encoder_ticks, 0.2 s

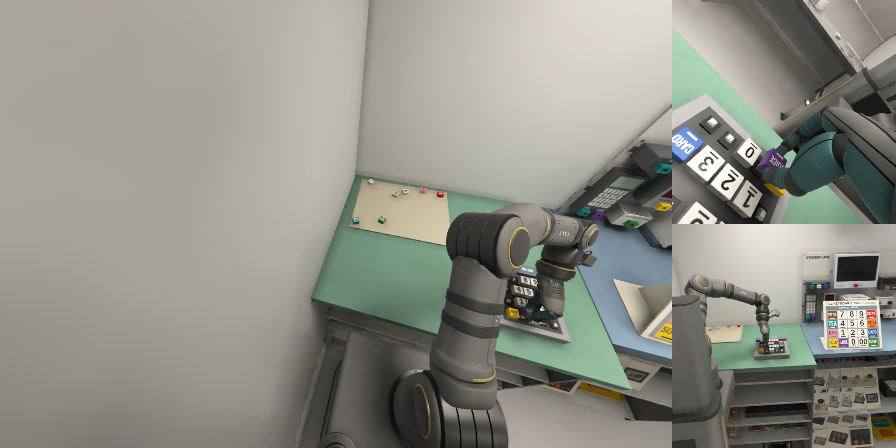R joints -11 46 -60 94 12 87 128, 323 -244 70, 1 0 -100, -100 1 -1, 8, tips 13 25 104, 13 53 105, 6 38 53. Torso joints 470. Base. Camera 14 178 638, 62 17 -77, 26 -97 0
1918,2571,1362,3120,2187,3042,3507,8,13,25,104,13,53,105,6,38,53,470,0,0,2048

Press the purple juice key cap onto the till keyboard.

1921,2587,1370,3122,2190,3034,3511,0,17,56,89,19,22,89,6,37,53,470,0,0,2048
